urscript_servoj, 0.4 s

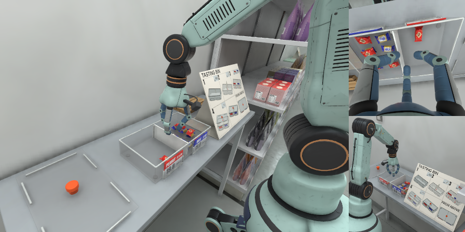R joints -7 -3 123 -1 48 -35, 340 48 116, 1 2 -100, 73 68 2, 35, tips 0 -26 147, 22 13 147, -22 13 146. Torso joints 151. Base. Camera 104 464 413, 42 -78 -47, -85 -52 8
servoj([-0.1287, -0.0588, 2.1400, -0.0126, 0.8464, -0.6163])
rq_move(192)
set_thumb([0.000, -0.026, 0.147])
set_index([0.022, 0.013, 0.147])
set_middle([-0.022, 0.013, 0.146])
set_torso([0.151])
set_base([0.000, 0.000, 0.0000])

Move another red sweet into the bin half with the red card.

servoj([0.1163, 0.0333, 2.0527, -0.0750, 0.8685, -0.5531])
